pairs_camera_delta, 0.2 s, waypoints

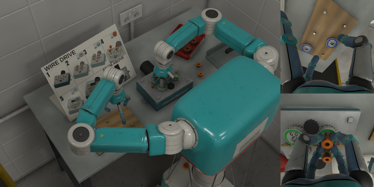R 105 -55 1699, 2 59 80, -99 -12 11, 23, tips 0 -18 124, 18 0 124, 0 18 124, -18 0 124. L -103 59 1581, 1 59 81, 93 -30 21, 60, tips 0 36 123, 90 0 114, 0 -37 123, -96 0 109. Base. Camera 1453, -1 -60 -80

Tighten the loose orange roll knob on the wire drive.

R: position x=-1 y=+1 z=+0 rotation rx=+0.3 ry=+17.9 rz=+24.1 grip=-18 thumb thumb_x=+0 thumb_y=+19 thumb_z=-12 index index_x=-28 index_y=+0 index_z=-19 middle middle_x=+0 middle_y=-30 middle_z=-20 ring ring_x=+29 ring_y=+0 ring_z=-20 | L: position x=+0 y=+0 z=+0 thumb thumb_x=+0 thumb_y=+0 thumb_z=-1 index index_x=+4 index_y=+0 index_z=-4 middle middle_x=+0 middle_y=+0 middle_z=+0 ring ring_x=+0 ring_y=+0 ring_z=+0
